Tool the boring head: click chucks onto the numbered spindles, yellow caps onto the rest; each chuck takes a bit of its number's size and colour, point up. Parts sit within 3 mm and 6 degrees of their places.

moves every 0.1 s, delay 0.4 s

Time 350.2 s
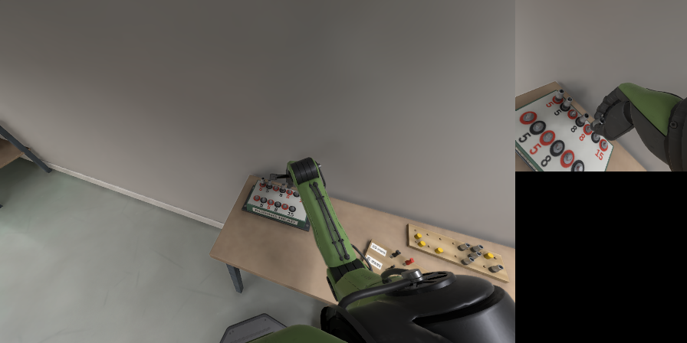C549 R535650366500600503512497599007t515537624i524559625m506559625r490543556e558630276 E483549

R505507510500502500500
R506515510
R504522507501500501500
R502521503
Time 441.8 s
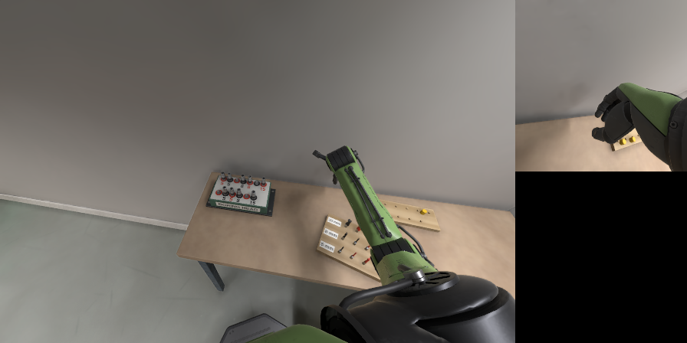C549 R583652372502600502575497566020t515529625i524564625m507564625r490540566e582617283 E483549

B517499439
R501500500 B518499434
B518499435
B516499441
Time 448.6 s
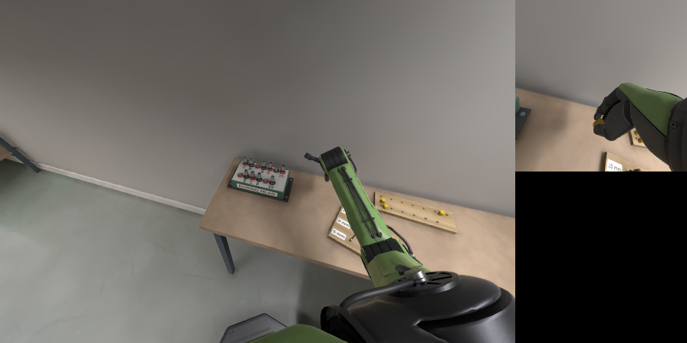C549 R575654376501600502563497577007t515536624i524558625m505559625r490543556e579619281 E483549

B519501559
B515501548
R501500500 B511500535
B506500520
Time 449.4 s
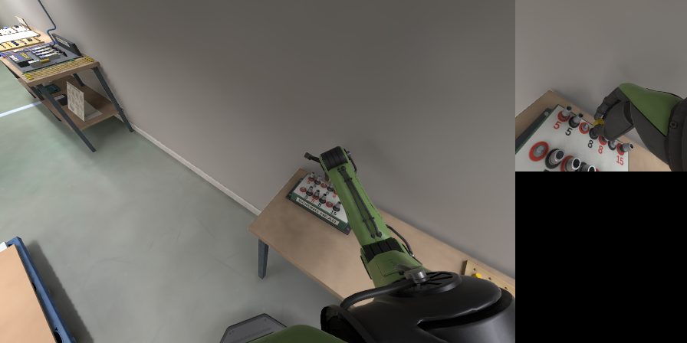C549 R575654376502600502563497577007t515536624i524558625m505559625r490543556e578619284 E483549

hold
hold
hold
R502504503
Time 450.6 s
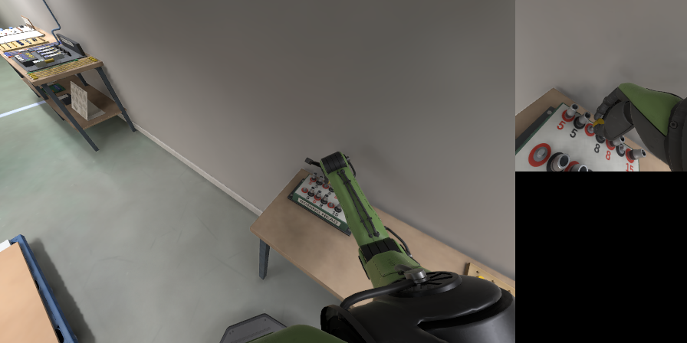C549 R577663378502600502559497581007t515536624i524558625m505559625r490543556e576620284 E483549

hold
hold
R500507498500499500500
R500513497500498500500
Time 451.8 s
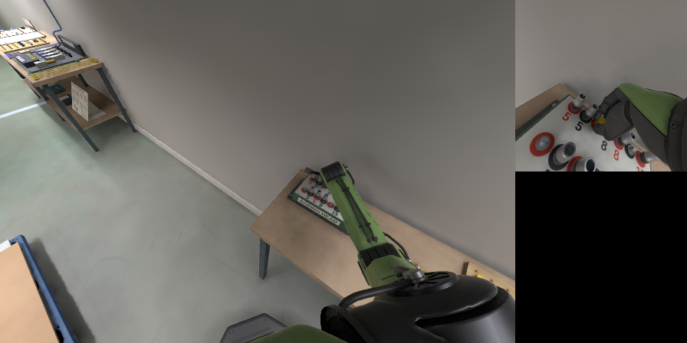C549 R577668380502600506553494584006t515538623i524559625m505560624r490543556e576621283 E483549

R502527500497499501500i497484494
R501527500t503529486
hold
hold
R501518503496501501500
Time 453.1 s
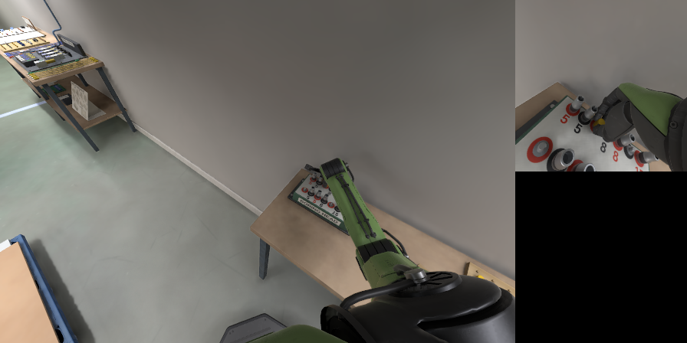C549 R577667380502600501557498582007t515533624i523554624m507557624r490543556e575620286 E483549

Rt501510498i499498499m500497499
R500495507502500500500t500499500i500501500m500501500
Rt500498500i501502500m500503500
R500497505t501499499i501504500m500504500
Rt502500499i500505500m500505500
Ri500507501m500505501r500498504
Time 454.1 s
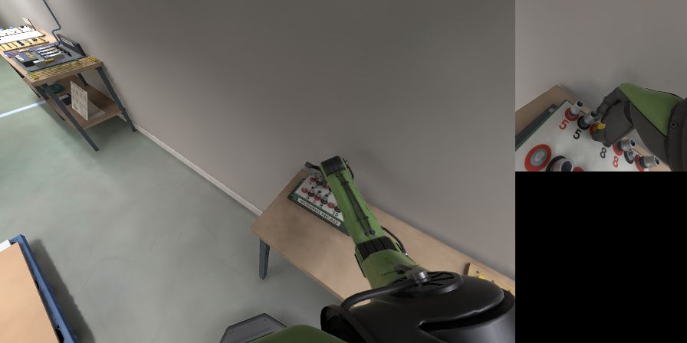C549 R577667381502600502557497582020t513525625i523558624m507561624r490543556e575620286 E483549

R500473500500505500500t501508498r500499504
R502467498500507500500t500504499
R508474490500510500500t499499501i500501501
R515485482500513500500
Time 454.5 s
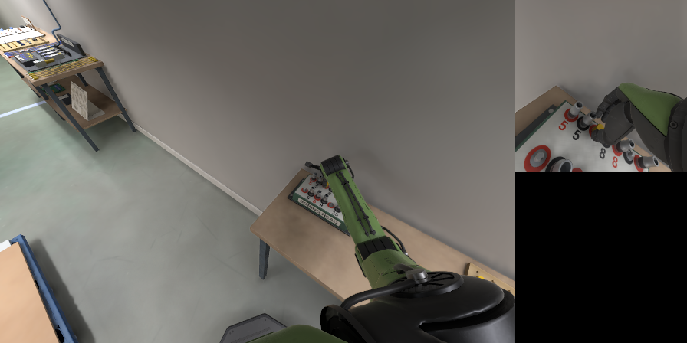C549 R577665381502600502558497582023t516526625i523563625m506564625r490541563e575619286 E483549

R516494480500513500500
R513498484500510500500
R507500491499506500500
hold
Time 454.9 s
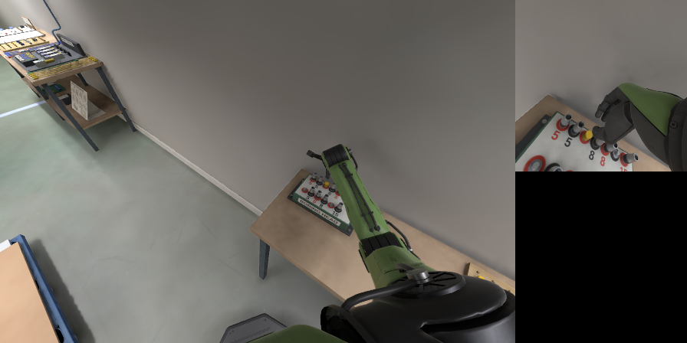C549 R581653377502600502569497572019t516530624i523564626m507564625r490541566e579617286 E483549

R500500500
hold
B500500499
B499500490
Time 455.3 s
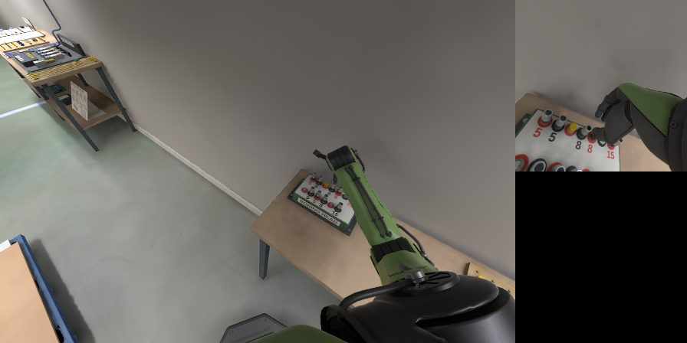C549 R584652373502600502576497565020t516530624i523564626m507564625r490541566e582617284 E483549

B498500474
R501500499 B497500455
B495500442
R502500499 B494500436
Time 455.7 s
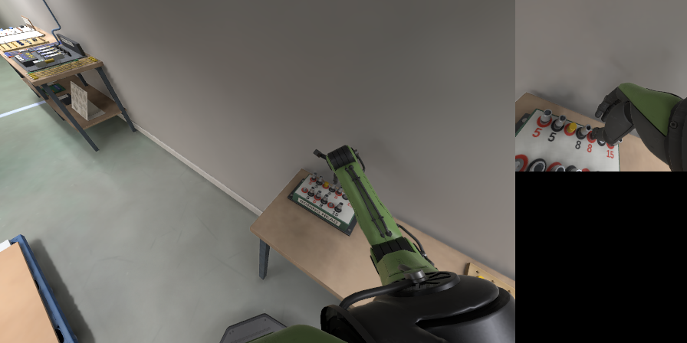C549 R584652373502600502576497565020t516530624i523564626m507564625r490541566e582617284 E483549

B495500436
B496500443
B496500456
B497500474
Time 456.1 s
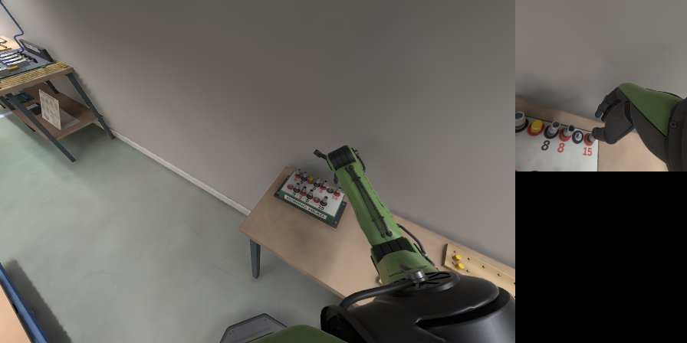C549 R585652372502600502576497565020t516530624i523564626m507564625r490541566e584617281 E483549

R499500500 B500500489
R498500500 B504500490
R498500501 B509500478
R500500501 B515500462
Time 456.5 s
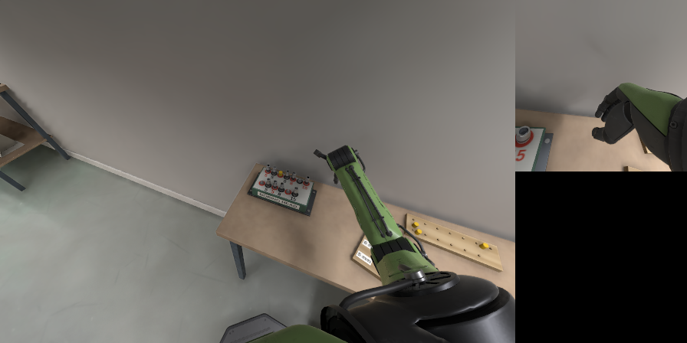C549 R584653373502600502576497565020t515530624i523564626m507564625r490541566e582617284 E483549

R502500500 B520499449
R502501500 B523499439
R501501500 B526499432
B528498428
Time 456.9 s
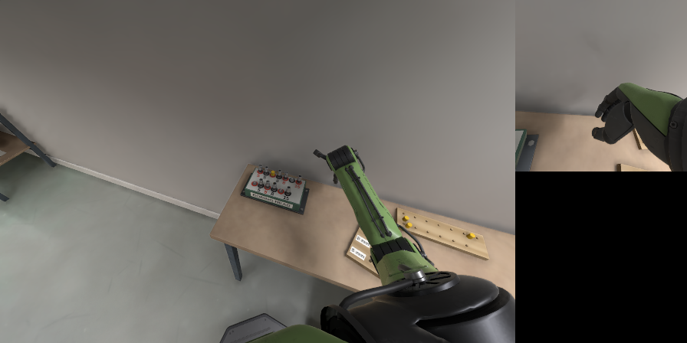C549 R584652373502600502576497565020t515530624i523564626m507564625r490541566e583617284 E483549

B528498426
R501500500500500500500 B527498429
B525498434
B522499441
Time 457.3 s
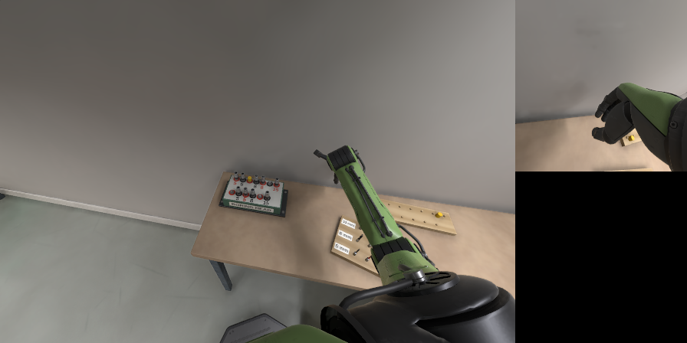C549 R585652373502600502576497565020t515530624i523564626m507564625r490541566e583617284 E483549

B518499452
R499499499 B514499464
R499499499 B509499476
R499499500
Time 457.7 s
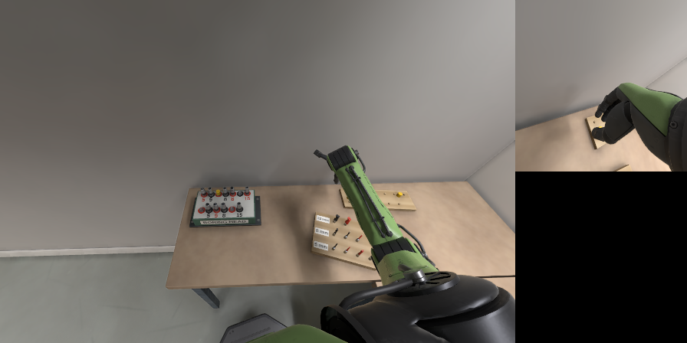C549 R585653372503600502576497565020t515530624i523564626m507564625r490541566e582617283 E483549

R499499500
R499499499
hold
hold
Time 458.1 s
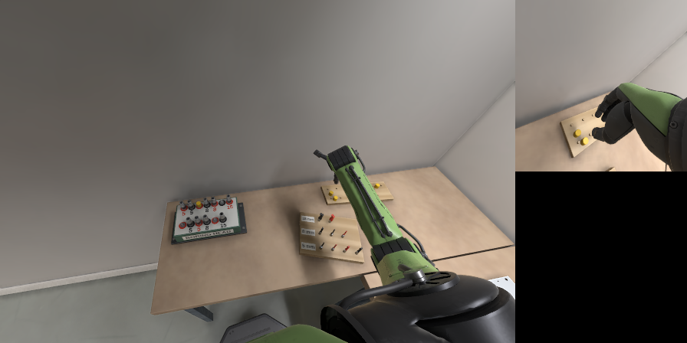C549 R584653372502600502576497565020t515530624i523564626m507564625r490541566e582617283 E483549

R500502501 B500500500
R499508502500497500500
R498516504500494500500
R498531506500490500500
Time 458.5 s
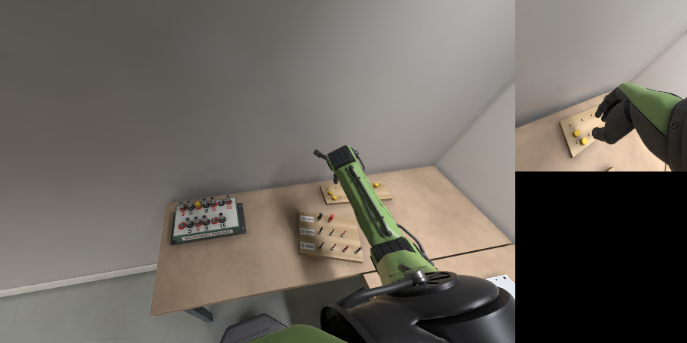C549 R584652373502600502576497565020t515530624i523564626m507564625r490541566e582617284 E483549

R498543507500488500500
R499546504500488500500
R500540502501490500500
R500529500501493500500
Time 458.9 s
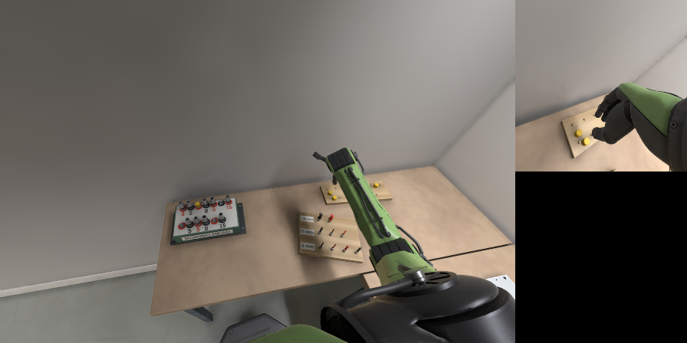C549 R584657374502600502572497569020t515530624i523564626m507564625r490541566e581618283 E483549

R500518500500496500500
R499509500500498500500
hold
hold
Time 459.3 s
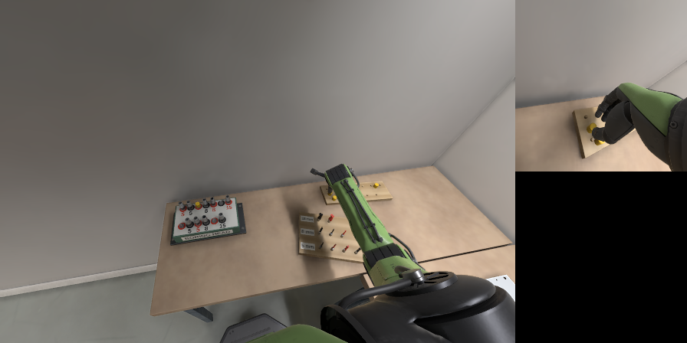C549 R583676376502600502560497580020t515530624i523564626m507564625r490541566e577621281 E483549

hold
Rt500504500i500494499m500495500
hold
Rt499504500i500494500m500495500
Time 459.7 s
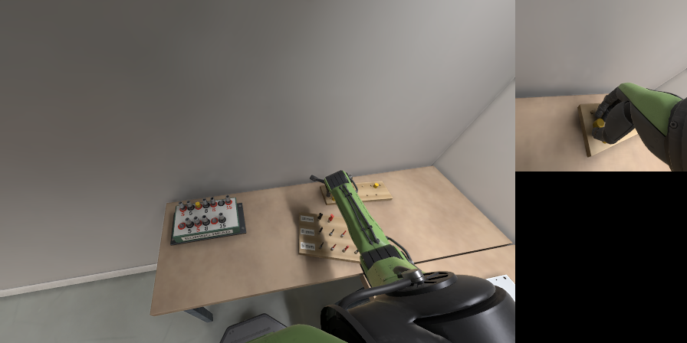C549 R583679376502600502558497582020t515530624i523564626m507564625r490541566e577621281 E483549

Ri500496500m500495500
Rt500505499i500499500m500498499
Rt502516494i499495497m499493496r500500498
Rt503527489i498490495m499489494r500500497
Rt503527489i498488495m499488494
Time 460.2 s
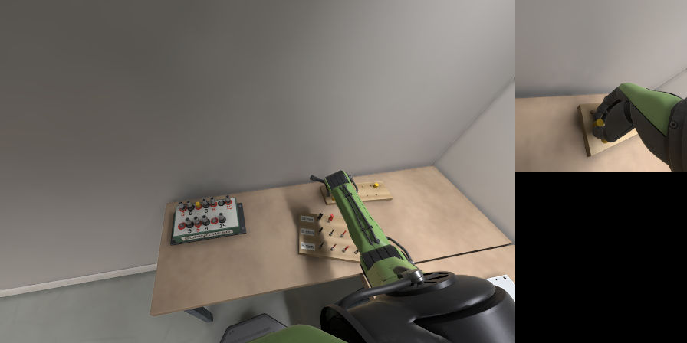C549 R583679376502600502558497582012t515532625i524558626m507559626r490541566e577621281 E483549

R500497500m499486494r500500497
R500491499500502500500t501517494i498492497m499489495r500500497
R500481499500504500500t501516494i498493498
R499470500500507500500m500490495r500500497
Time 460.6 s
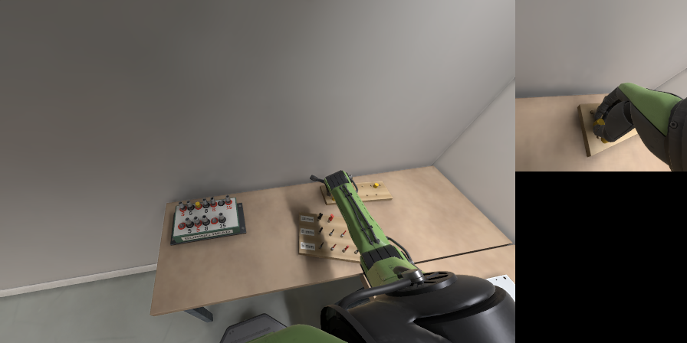C549 R583679376502600502558497582008t516536623i524558624m506560625r490541563e577621281 E483549

R494461498500507500500
R487457495500505500500t501518493i498492497m501489495r500501497
R478462489500501500500
R469472485500494500500t501520492i498490496m500488495
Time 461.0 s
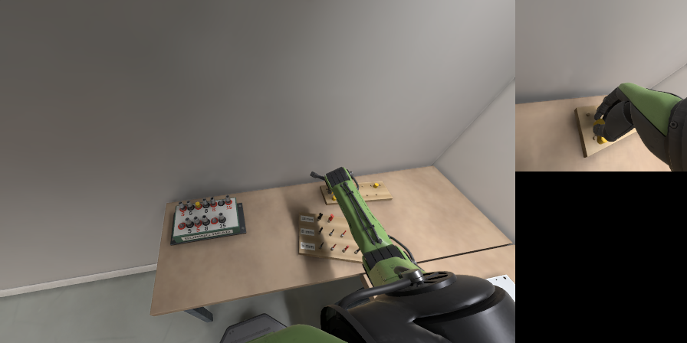C549 R583671375502600502563497578008t516536624i523558625m505559625r490541560e578620281 E483549

R468484484499491500500t501523490i498489495m499487493r500501499
R475493488499492500500t501525489i498488495m499486493
R485499493500494500500t501521491i499491496m499488494
R493501498t500516494i499494498m499490496r499501499
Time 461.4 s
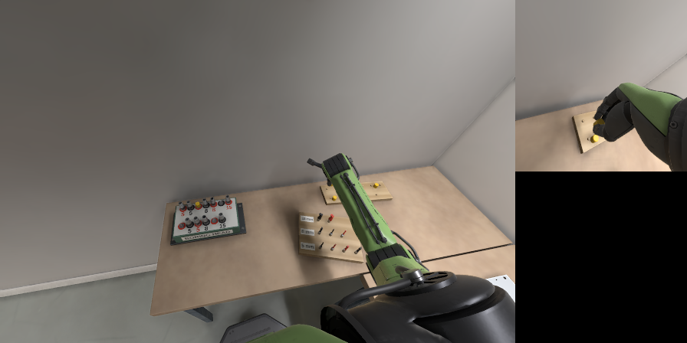C549 R573655370502600503562497579008t516535624i523558625m507559625r490542557e580620280 E483549

hold
hold
hold
hold
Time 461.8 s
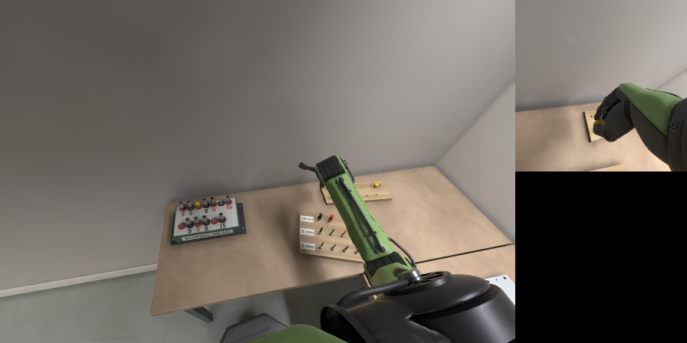C549 R568654368502600503556497583008t516536624i524557624m506559625r490543556e578622277 E483549

hold
B499500506
B496500517
B493500531
B490500542
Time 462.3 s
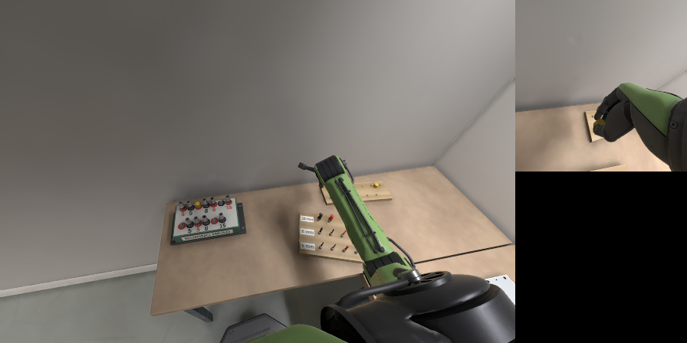C549 R568654368502600503556497583008t516536623i523558625m506560625r489543556e578622277 E483549

R499499499 B488499552
B486499561
R499500500 B485499567
B483499572
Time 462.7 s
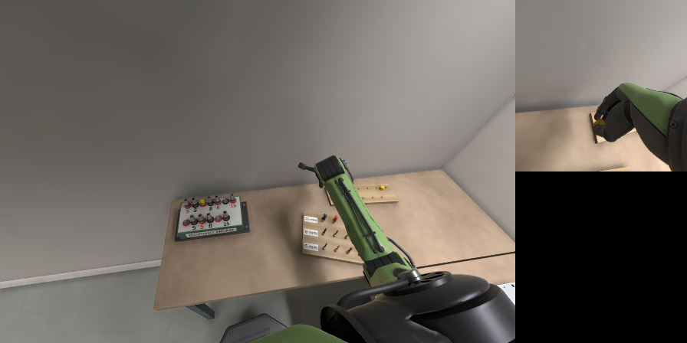C549 R567654368502600502556497583008t516536623i523558625m506560625r489543556e577622278 E483549

R499500500500500500500 B482499576
Rt499516494i499493497 B482499577
B483499577
B483499574
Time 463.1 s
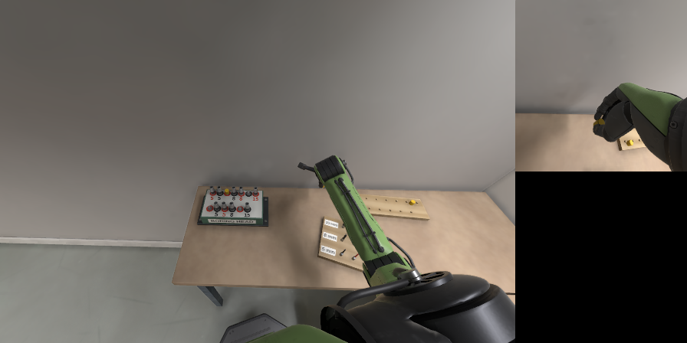C549 R567654368501600502556497583008t516536623i523558625m506560625r489543556e578622277 E483549

Rm500489495 B484499569
B486499562
B488499554
R500500500 B490499544
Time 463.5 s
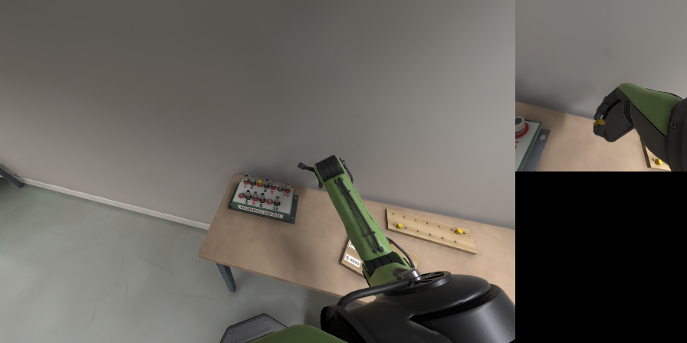C549 R567654368501600502556497583008t515536623i524557624m506560625r489543556e578623278 E483549

B493499532
B496499520
R501500500
hold
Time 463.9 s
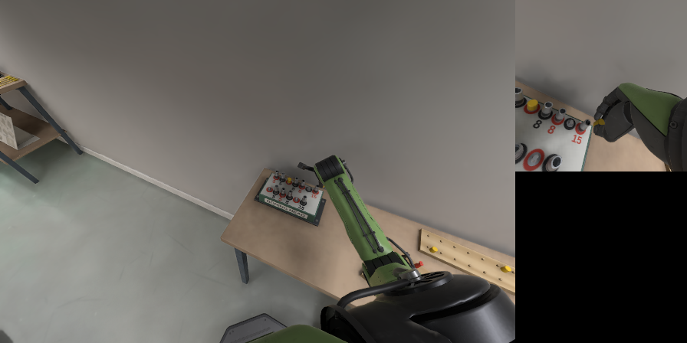C549 R567654368502600502556497583008t515535623i524557624m506560625r489543556e577623278 E483549

hold
hold
hold
R503502505
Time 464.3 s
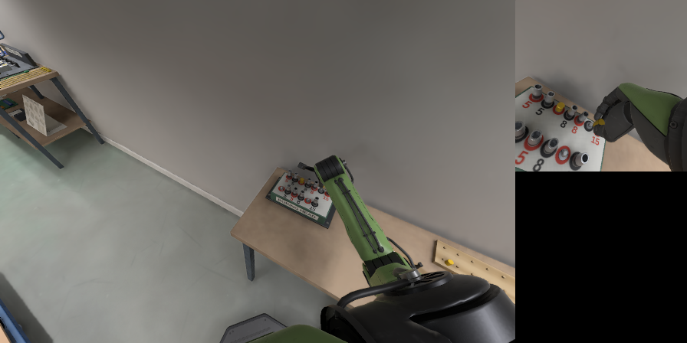C549 R568654368502600502556497583008t515535623i524557624m506560625r489543556e578622277 E483549

R506507510
R506516511500499500500
R505523508500497500500i498494498m499488494
R503521504500496500500
